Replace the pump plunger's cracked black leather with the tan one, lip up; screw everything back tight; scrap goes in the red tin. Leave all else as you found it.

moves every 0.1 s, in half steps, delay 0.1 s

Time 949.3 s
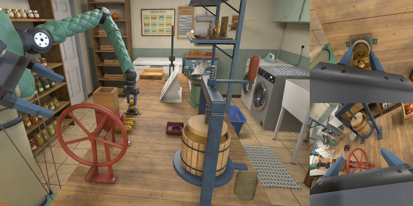C523 R438540362572559537513541410110e285537292 L453639582500600500597500476049e397487642

L498496499500452500500
L498498499500478500500
hold
hold
L496496500501502498460
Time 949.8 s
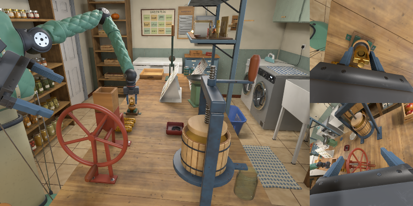C523 R438540362572559537513541410110e285537292 L453639582500600500600500508049e397487642

L496496500501500498460
L496496500500500500460
L497496501500500500490
L497496501500502500490
L497498501500514500490
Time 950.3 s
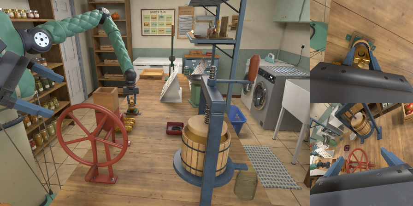C523 R438540362572559537513541410110e285537292 L453639582500600500600500508038e397487642

L497500501500530500500
L497500501500562500500
L497500501500592500500
L497500501500608500500
L497500501500608500500
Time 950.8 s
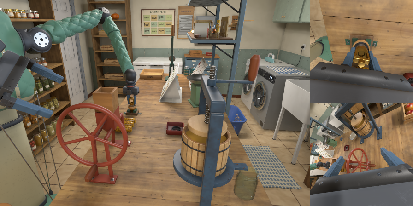C523 R438540362572559537513541410110e285537292 L453639582500600500594500465038e398487641

L497500501500610500500
L497500501500610500500
L497498501500610500500
L497498501500608500500
L497498501500610500500
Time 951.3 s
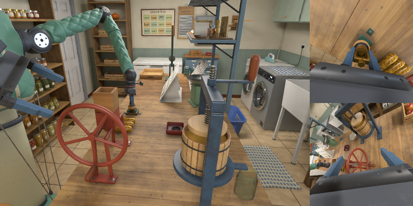C523 R438540362572559537513541410110e285537292 L453639582500600500522500402038e399485640

L497498501500610500500
L497498501500612500500
L497498501500608500500
L498498499500608500500
L498498499500608500500
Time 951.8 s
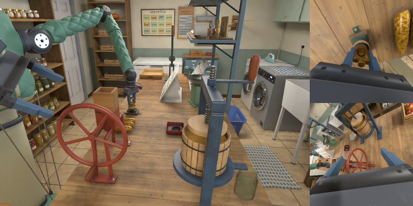C523 R438540362572559537513541410110e285537292 L453640582500600500429500430038e400484639

L498498499501610498500
L498498499501610498500
L498498499501610498500
L496498500501608498500
L496498500500610500500
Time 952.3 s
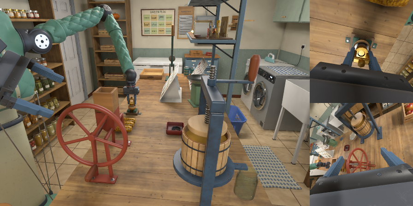C523 R438540362572559537513541410110e285537292 L453640582500600500402500522038e402482637

L496498500500610500500e515502491
L497498498500610500500
L497496498501606498500
L496496500500608500500
L496496500500602500500
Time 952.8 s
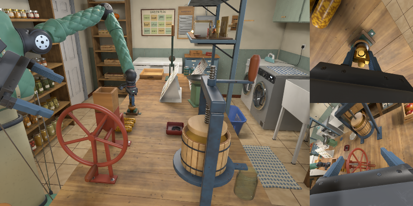C523 R438540362572559537513541410110e285537292 L453640582500600500475500597038e405480634

L496496500500580500500
L496496500500552500500
L496496500500540500500
L496496500500538500500
L496496500500540500500
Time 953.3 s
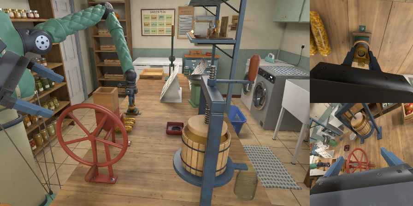C523 R438540362572559537513541410110e285537292 L453640582500600500533500594038e405479633

L496496500500540500500
L497496501500526500500
L498496499500514500500
hold
hold
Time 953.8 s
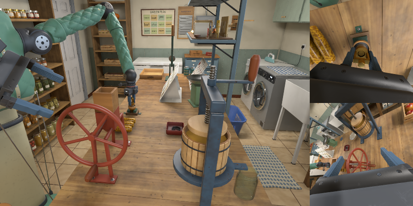C523 R438540362572559537513541410110e285537292 L453640582500600500550500587038e406479633

L498496499500508500526
hold
hold
hold
hold
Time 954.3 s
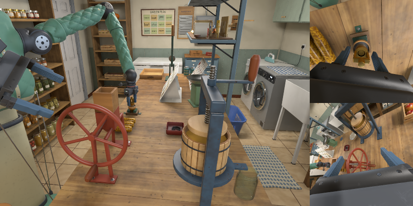C523 R438540362572559537513541410110e285537292 L453640582500600500552500585064e406479633

hold
L496478500
L496444500
L496418500
L496410500501500498500
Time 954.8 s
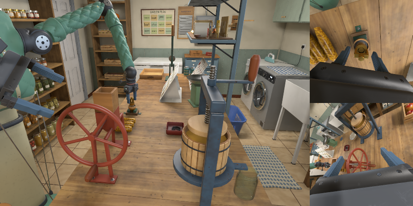C523 R438540362572559537513541410110e285537292 L453633582500600500553500585064e404473632

L492420490505500496540
L488428478514500493540
L484444469523500491540e517464463
L483458463527500491540e527480465
L487472468521500492500e527498477
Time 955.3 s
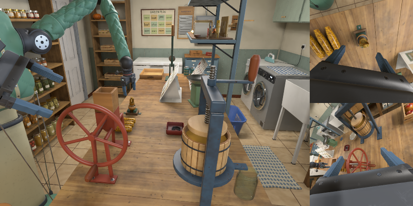C523 R438540362572559537513541410110e285537292 L451614577505599512553487584103e400455625

L494484484510500495500
hold
hold
hold
hold
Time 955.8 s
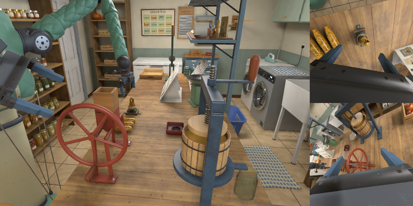C523 R438539362572559537513541410110e285537292 L450612575508598519552480583110e402453622

L497498498
hold
hold
hold
hold
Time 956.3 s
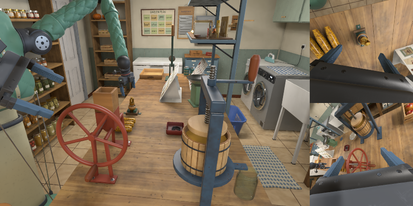C523 R438540362572559537513541410110e285537292 L450612574508598519552480583110e403454622

hold
hold
hold
hold
hold
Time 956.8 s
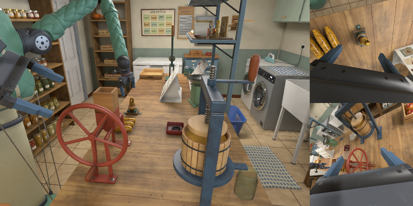C523 R438540362572559537513541410110e285537292 L450612574508598519552480583110e403454622

hold
hold
hold
hold
hold
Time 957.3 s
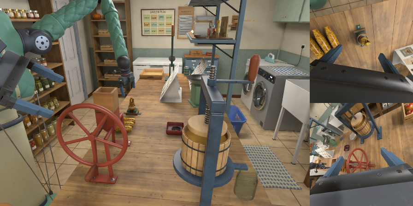C523 R438540362572559537513541410110e285537292 L450612574508598519552480583110e403454622

done
